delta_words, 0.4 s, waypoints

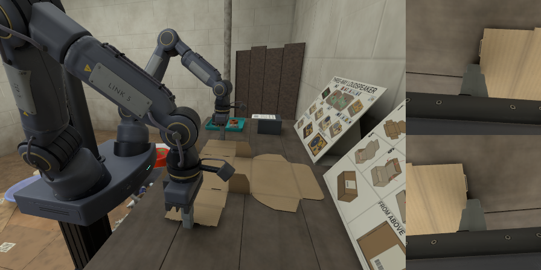R -43 341 346, 0 100 -1, -25 -1 -97, 0. L 80 340 844, 0 100 1, -24 1 -97, 0. Base. Camera 1219, -1 36 93, 100 3 0

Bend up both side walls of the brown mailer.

R right 4 up 32 away 17 tipaway 1 open 1 L left 4 up 33 near 19 tipnear 1 B500500500
